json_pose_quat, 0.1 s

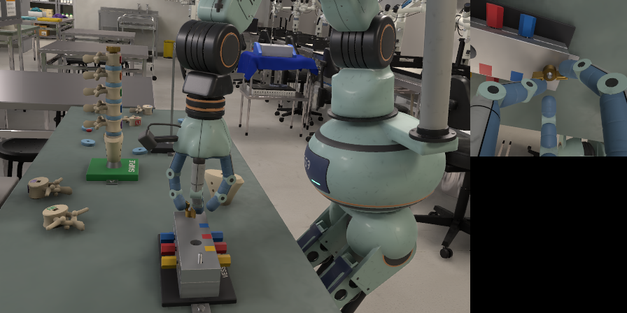R 376 326 70, 0 0 -100, -27 -96 0, 25, tips 0 -11 143, 30 4 147, -17 10 146. Base. Camera 483 1003 378, -22 -93 -31, -98 20 8
{"arm": {"position": [0.376, 0.326, 0.070], "rotation": [0.000, -0.991, 0.136, 0.000], "gripper": 0.025, "thumb": [0.000, -0.011, 0.143], "index": [0.030, 0.004, 0.147], "middle": [-0.017, 0.010, 0.146]}, "base": [0.000, 0.000, 0.000]}

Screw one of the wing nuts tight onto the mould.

{"arm": {"position": [0.380, 0.328, 0.069], "rotation": [0.000, -0.978, 0.209, -0.001], "thumb": [0.000, -0.021, 0.146], "index": [0.017, 0.010, 0.146]}}
